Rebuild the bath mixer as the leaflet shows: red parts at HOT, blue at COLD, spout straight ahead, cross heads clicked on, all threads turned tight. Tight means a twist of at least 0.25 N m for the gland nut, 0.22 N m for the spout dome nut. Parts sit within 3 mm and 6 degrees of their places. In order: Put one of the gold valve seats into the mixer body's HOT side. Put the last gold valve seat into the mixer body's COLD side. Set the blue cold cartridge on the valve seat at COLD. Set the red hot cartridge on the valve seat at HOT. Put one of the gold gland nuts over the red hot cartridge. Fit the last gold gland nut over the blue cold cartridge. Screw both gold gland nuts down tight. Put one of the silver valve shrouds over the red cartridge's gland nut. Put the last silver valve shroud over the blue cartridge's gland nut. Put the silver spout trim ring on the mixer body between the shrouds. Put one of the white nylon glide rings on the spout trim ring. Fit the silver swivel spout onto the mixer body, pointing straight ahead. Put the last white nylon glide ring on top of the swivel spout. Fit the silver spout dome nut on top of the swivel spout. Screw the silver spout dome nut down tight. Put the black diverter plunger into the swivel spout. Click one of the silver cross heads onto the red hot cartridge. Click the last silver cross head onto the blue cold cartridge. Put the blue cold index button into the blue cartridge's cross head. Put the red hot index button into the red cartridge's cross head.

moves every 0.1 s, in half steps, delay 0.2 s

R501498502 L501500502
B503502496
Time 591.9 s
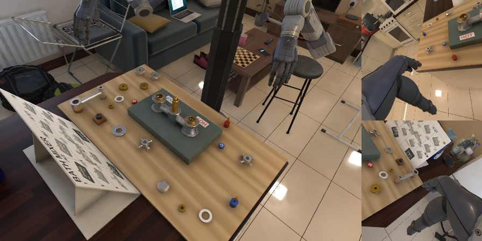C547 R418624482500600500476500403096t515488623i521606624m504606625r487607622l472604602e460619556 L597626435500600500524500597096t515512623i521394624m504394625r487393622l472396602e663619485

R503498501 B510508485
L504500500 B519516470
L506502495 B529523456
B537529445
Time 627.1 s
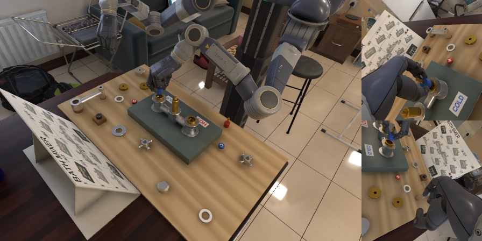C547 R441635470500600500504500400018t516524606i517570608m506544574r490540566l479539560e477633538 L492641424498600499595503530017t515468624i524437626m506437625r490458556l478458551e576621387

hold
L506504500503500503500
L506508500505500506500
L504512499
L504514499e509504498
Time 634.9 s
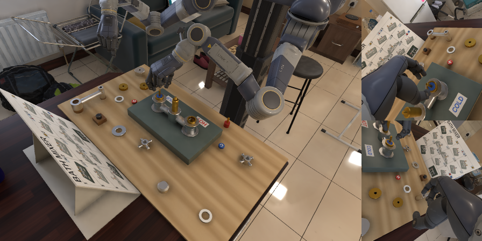C547 R442635470500600499504499400041t518512620i518587623m505549599r490540566l479539560e478633538 L492640424495600501595504530033t515477624i524429626m506429625r490460566l479461559e577621386

Rt499495499m501517500
Ri501502499
hold
R506500500t500504501i500497500m500496500 L504496499500502500500
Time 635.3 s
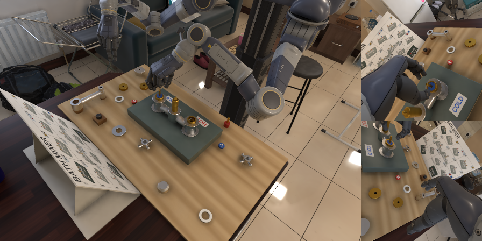C547 R442635470500600500504499400096t516488623i524604625m506605626r490540566l479539560e478633538 L492640424495600501595504530033t515477624i524429626m506429625r490460566l479461559e577621386

R517514498t500512501i500490500m500488500 L504478499
R531530496t500516501 L508458500500506500500
R550550496t500513501i500494499m500489500 L533458497500520500500
R565566495t500512500i500492499m500488500 L564470491497532500500
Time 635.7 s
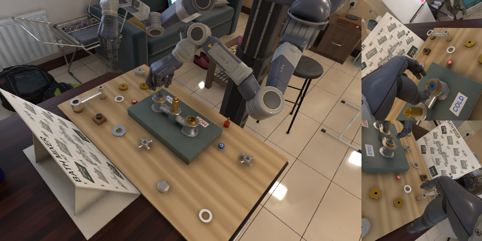C547 R443636470500600500504500400092t515493624i523598627m506601626r490540566l479539560e479634538 L492638424495600501595504530033t515477624i524429626m506429625r490460566l479461559e577620386

R577576493499500501500t500511500i500489500m500488500 L593502487499538499500e586526473
R580578493t500504500i500489500m500489500 L609532483499538499500e614546483
R574576493499500499500t500504500i500496500m500495500 L613546485500536500500e627558501
R564568494 L613548485499536499500e632558518
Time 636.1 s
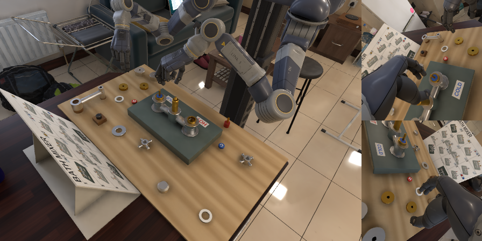C547 R455650469500600499504499400061t515510625i523585626m506586626r490540566l479539560e492647538 L504633422496600501600504509033t515477624i524429626m506429625r490460566l479461559e587621381

R548550497t501516498i500494499m500494498r500500498l500500498 L611550486500536497500e633554534
R533532498t500501500i500499500m500498500r500500501l501500500 L611550486500536497500e630548549
R516516499t500512498i500492499m500493499r500500499l500500499 L611550486499536499500e627540563
R506504500t499494501i500502501m500502501r500500501l500500501 L610548485497534497500e616532573
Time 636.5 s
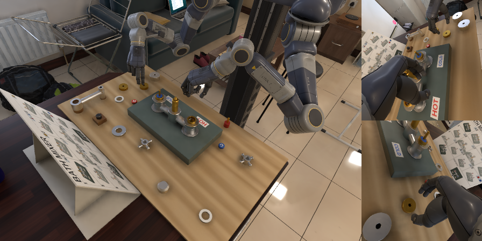C547 R469665467500600498504498400049t515516624i523580625m506579625r490540566l479539559e512658535 L529643418496600501598504482033t515477624i524429626m506429625r490460566l479461559e616633385

R501498501499500501500i500502500 L601544487499532496500e598522576
L590540489500530497500e580510571
Rt500497500m500502500 L570532491500524497500e557504551
L548522494500514497500e535500530
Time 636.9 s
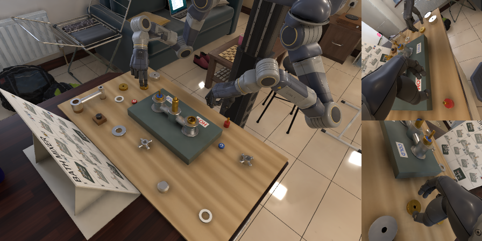C547 R471667467500600498504498400045t515518625i523578626m506578625r490540566l479539559e515660533 L552653414497600500590503457033t515477624i524429626m506429625r490460566l479461559e642641400

L524512497500508497500e516498512
hold
hold
hold
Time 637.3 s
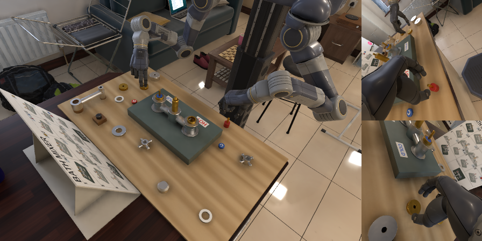C547 R471667467500600498504498400050t515515625i523579625m506579625r490540566l479539560e515660533 L563658413497600501584502446033t515477624i524429626m506429625r490460566l479461559e651642409

hold
hold
R501500504
R500502506
hold
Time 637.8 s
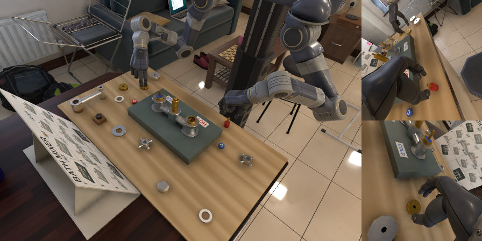C547 R471667467500600498504498400050t515515625i523579625m506579625r490540566l479539560e515660533 L563659413498600501584502446033t515477624i524429626m506429625r490460566l479461559e651641409

hold
hold
L503516500
L501536499
L500546500
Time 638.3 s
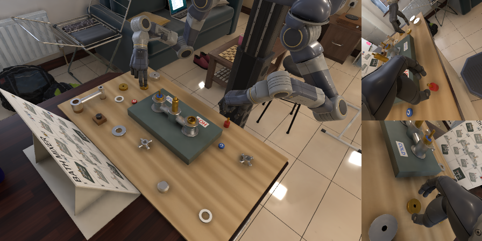C547 R471667467500600498504498400050t515515625i523579625m506579625r490540566l479539560e516660533 L563659413498600501584502446033t515477624i524429626m506429625r490460566l479461559e651641409

L501546501
L501538501
L500524500
L500512500
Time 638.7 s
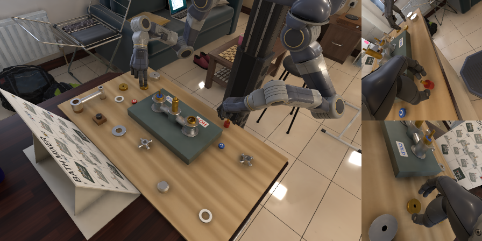C547 R471667467500600498504498400050t515515625i523579625m506579625r490540566l479539560e516660533 L563668412498600501584502446033t515477624i524429626m506429625r490460566l479461559e653644414

hold
hold
L503498503
hold
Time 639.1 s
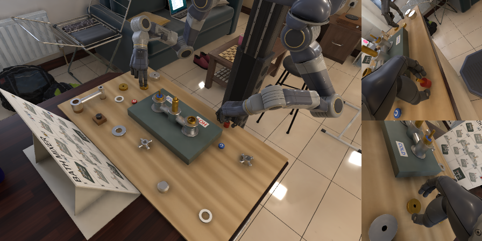C547 R471667467500600498504498400050t515515625i523579625m506579625r490540566l479539560e516660533 L563671412498600501584502446033t515477624i524429626m506429625r490460566l479461559e653645416

Lt500496500i500505500m500504500
Li500506500m500505500
Lt500496500i500506500m500505500
Lt500496500i500506500m500505500
